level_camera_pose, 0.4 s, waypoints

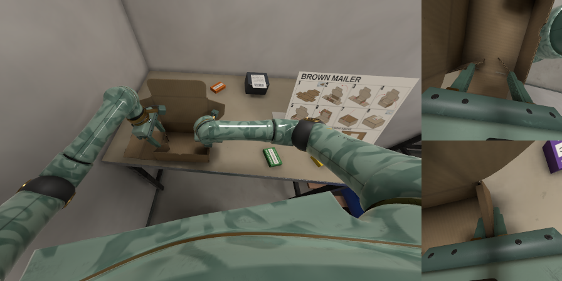R -5 559 347, 2 91 40, 100 0 -5, 9. L -215 498 320, 23 97 0, -6 1 -100, 66. Base. Camera 1360, 0 85 52, 100 0 0
R499640337502591540600500495009 L446624330523597500494501400066 B500500500

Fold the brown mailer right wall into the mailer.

R499640337503591540600499494006 L446626330522598500495502400067 B502446547
